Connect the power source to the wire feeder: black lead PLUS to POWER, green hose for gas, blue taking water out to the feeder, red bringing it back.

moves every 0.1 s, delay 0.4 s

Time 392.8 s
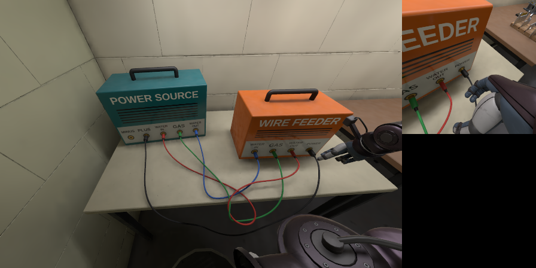C542 R608593324453588512580536549045t513510605i520568605m505568605r492534556l482533550e605530243 E476543

R499498499
hold
hold
hold
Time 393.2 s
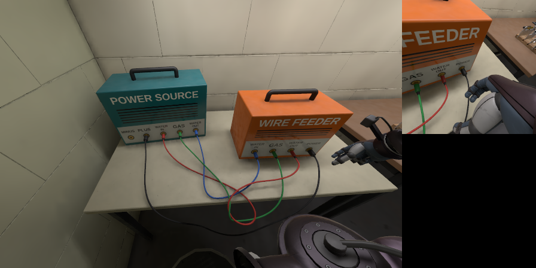C542 R608586318456589505574533559045t513510605i520568605m505568605r492534556l482533550e603528235 E476543

hold
hold
R499500501
hold
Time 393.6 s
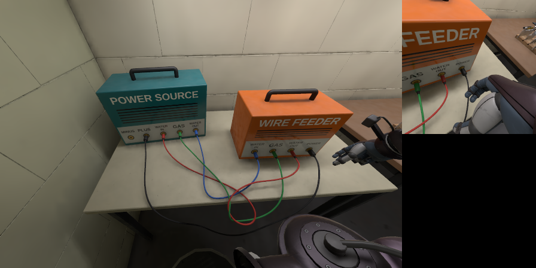C542 R608586317456590505574533559045t513510605i520568605m505568605r492534556l482533550e603528234 E476543

hold
hold
hold
hold
